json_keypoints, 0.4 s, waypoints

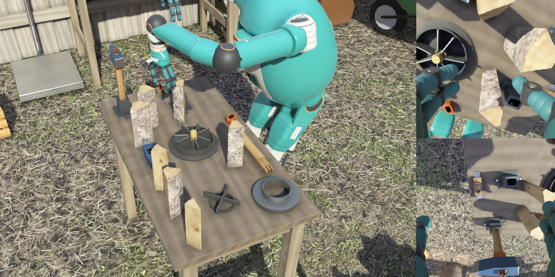R 386 -209 1112, 0 1 -100, 0 100 1, 126, tips 0 -75 146, 12 74 147, -12 74 147. L 517 40 949, -1 1 -100, 33 -94 -1, 63, tips 0 41 145, 12 -40 146, -12 -39 147. Base. Camera 944 1445 1879, -31 -71 -63, -91 40 -1
{"right": {"points": [385.4, -209.7, 1232.3, 385.8, -282.1, 1111.9, 385.7, -136.0, 1112.7], "thumb": [0.0, -74.9, 145.6], "index": [11.5, 73.6, 146.7], "middle": [-11.5, 73.6, 146.7]}, "left": {"points": [517.8, 38.7, 1068.9, 530.9, 0.4, 948.6, 503.6, 78.8, 949.3], "thumb": [0.0, 40.6, 145.4], "index": [11.5, -40.0, 146.4], "middle": [-11.5, -38.9, 146.7]}, "base": [0.0, 0.0, 0.000]}

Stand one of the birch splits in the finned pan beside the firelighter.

{"right": {"points": [385.4, -209.9, 1232.4, 385.8, -282.2, 1111.9, 385.7, -136.1, 1112.8]}, "left": {"points": [563.0, -35.1, 1071.6, 563.2, -76.2, 951.4, 562.7, 7.3, 951.8], "thumb": [0.0, 40.9, 145.4], "index": [11.5, -39.9, 146.4], "middle": [-11.5, -39.8, 146.5]}}
